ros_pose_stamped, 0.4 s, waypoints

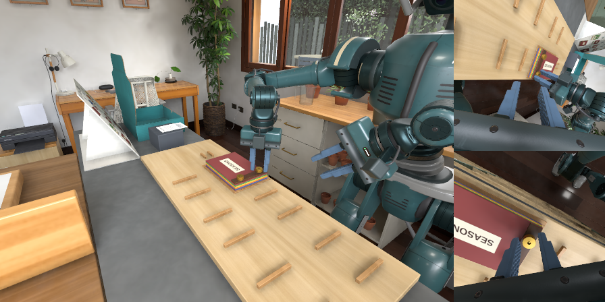R 378 -253 67, 1 0 -100, -64 77 -1, 29. L 389 -38 170, 13 -76 -64, 11 -63 77, 30. Base. Camera 809 232 423, -49 -76 -43, -84 55 -1
right_pose: {position: {x: 0.3784, y: -0.2529, z: 0.0674}, orientation: {x: -0.342, y: 0.940, z: -0.002, w: 0.005}}
right_gripper: {position: 0.0287}
left_pose: {position: {x: 0.3891, y: -0.0384, z: 0.1703}, orientation: {x: 0.902, y: 0.078, z: 0.038, w: 0.423}}
left_gripper: {position: 0.0301}
base: {forward: 0.0000, left: 0.0000, turn_left: 0.000}

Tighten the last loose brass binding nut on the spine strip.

right_pose: {position: {x: 0.3784, y: -0.2531, z: 0.0673}, orientation: {x: -0.097, y: 0.995, z: -0.001, w: 0.005}}
right_gripper: {position: 0.0019}
